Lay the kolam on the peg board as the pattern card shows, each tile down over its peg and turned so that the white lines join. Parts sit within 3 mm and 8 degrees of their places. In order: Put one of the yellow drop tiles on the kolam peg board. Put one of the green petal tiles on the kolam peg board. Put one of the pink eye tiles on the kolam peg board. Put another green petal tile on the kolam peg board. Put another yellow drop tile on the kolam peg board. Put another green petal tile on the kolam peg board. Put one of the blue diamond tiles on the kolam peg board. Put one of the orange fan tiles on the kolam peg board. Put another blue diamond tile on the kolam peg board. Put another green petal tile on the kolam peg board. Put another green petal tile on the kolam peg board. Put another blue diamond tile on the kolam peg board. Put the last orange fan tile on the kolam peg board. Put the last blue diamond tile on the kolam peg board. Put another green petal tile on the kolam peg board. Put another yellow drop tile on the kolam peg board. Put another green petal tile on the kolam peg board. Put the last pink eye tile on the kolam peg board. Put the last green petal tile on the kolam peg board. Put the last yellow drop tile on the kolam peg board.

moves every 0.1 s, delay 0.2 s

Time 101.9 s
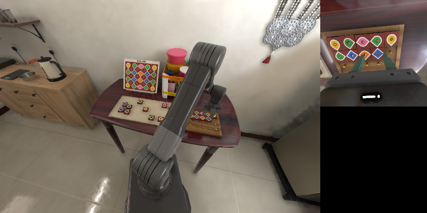C545 R588668391500600500598500479054e541542351

R442496521
R441498521
R440499521
R440499522
R440499521
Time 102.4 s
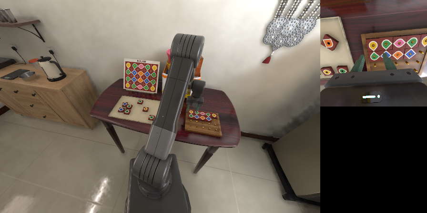C545 R559666402500600500598500479054e523536354

R441499521
R441499521
R440499522
R440499522
R441500521
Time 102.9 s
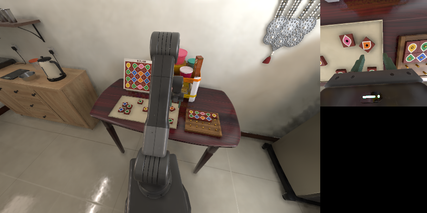C545 R526665414500600500598500479054e505536359

R441499521
R441500521
R441502522
R441505522
R441509521
